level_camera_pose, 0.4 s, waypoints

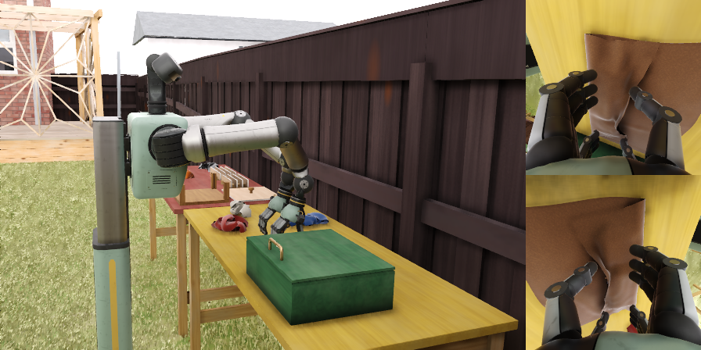R 89 579 1777, -29 95 -9, -91 -30 -30, 47, tips 0 -33 145, 23 31 147, 0 31 146, -23 31 147. L 42 578 1911, -31 95 -10, 90 32 30, 47, tips 0 33 145, 23 -32 147, 0 -32 147, -23 -31 147. Base. Camera 634, 0 18 98, 100 -1 0
R522645694471595491409470470047t500500500i500500500m500500500r500500500 L511644728469595490590532530047t500500500i500500500m500500500r500500500 B500500500

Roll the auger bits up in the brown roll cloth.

R524647694472596491409470471039t500504500i500496500m500497500r500496500 L512647728467594490589534530040t500494499i500503499m500503499r500503499
